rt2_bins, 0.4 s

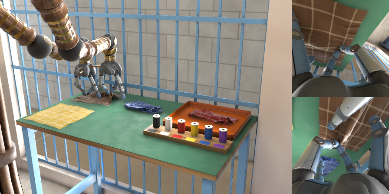R 762 25 33, 0 0 -100, 93 -38 0, 0, tips 0 -22 175, 116 0 177, 0 -4 172, -115 0 177. L 766 210 -1, 1 0 -100, -93 38 0, 7, tips 0 11 179, 145 0 159, 0 -15 180, -145 0 158. Base. Camera -658 -1056 618, 81 49 -33, 51 -86 -2

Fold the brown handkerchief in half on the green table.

0 128 128 128 128 128 128 255 128 128 128 128 128 128 128 128 128 128 128 128 128 128 128 128 128 128 255 128 123 129 128 128 128 128 135 129 128 128 128 128 128 128
